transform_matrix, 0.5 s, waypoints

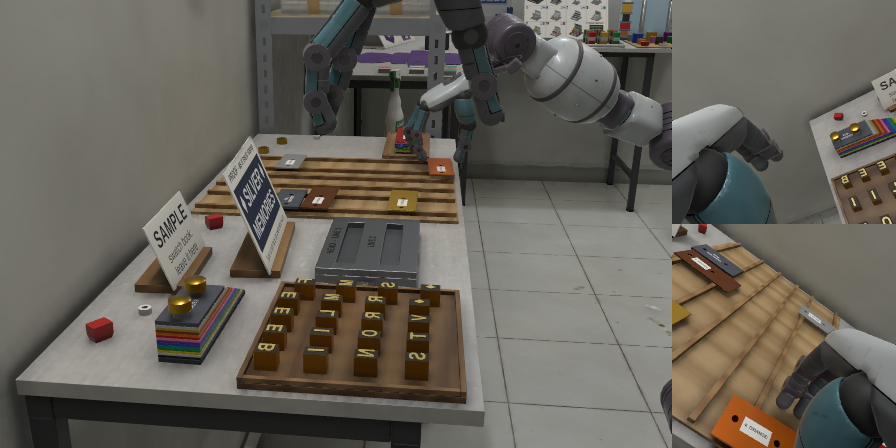R 559 -359 45, 3 0 -100, 100 8 3, 51, tips 21 22 153, 30 94 155, 6 94 154. L 580 469 291, 0 0 -100, -98 -20 0, 119, tips 22 14 152, 30 -130 154, 6 -130 154. Base. Camera 545 1114 415, 14 -93 -34, -99 -15 0
right matrix: -0.078 0.997 0.026 0.559 0.997 0.078 0.003 -0.359 0.001 0.027 -1.000 0.045; gripper: 0.051; thumb: 0.021 0.022 0.153; index: 0.030 0.094 0.155; middle: 0.006 0.094 0.154
left matrix: 0.198 -0.980 -0.003 0.580 -0.980 -0.198 -0.003 0.469 0.003 0.003 -1.000 0.291; gripper: 0.119; thumb: 0.022 0.014 0.152; index: 0.030 -0.130 0.154; middle: 0.006 -0.130 0.154
base: 0.000 0.000 0.000

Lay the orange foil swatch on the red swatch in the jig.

right matrix: -0.079 0.997 0.027 0.561 0.997 0.078 0.003 -0.359 0.001 0.027 -1.000 0.023; index: 0.029 0.094 0.155
left matrix: 0.199 -0.980 -0.001 0.580 -0.980 -0.199 -0.004 0.468 0.003 0.002 -1.000 0.291
